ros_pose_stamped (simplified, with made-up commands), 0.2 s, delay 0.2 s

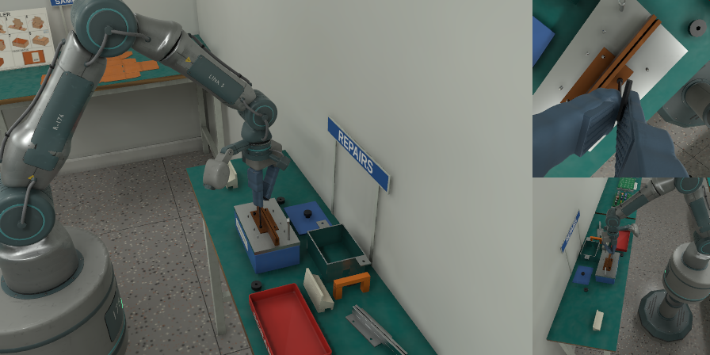R 532 154 171, -1 1 -100, -84 -55 1, 3. Base. Camera 438 -901 898, 9 84 -53, 99 -13 -3
pose: {position: {x: 0.5318, y: 0.1536, z: 0.1713}, orientation: {x: 0.880, y: -0.475, z: -0.008, w: 0.001}}
gripper: {position: 0.0027}
base: {forward: 0.0000, left: 0.0000, turn_left: 0.000}

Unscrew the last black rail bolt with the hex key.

pose: {position: {x: 0.5301, y: 0.1547, z: 0.1716}, orientation: {x: 0.562, y: -0.827, z: -0.007, w: -0.001}}
gripper: {position: 0.0001}
